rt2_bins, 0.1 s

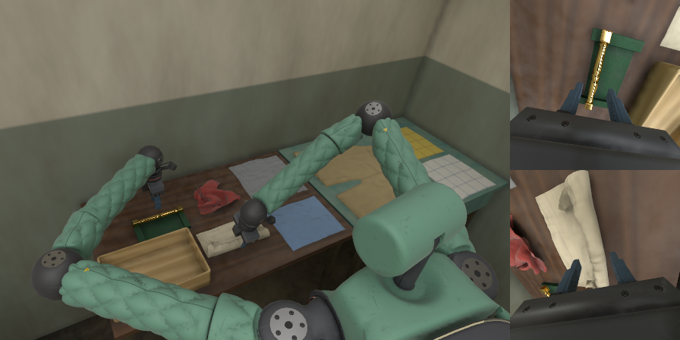R 597 157 59, 34 5 -94, -93 -14 -34, 53. L 823 425 105, 0 0 -100, -99 -15 0, 44. Camera -224 486 1073, 72 -32 -62, -35 -93 7

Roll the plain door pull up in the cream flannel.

0 130 128 123 129 119 128 139 128 128 128 128 128 128 152
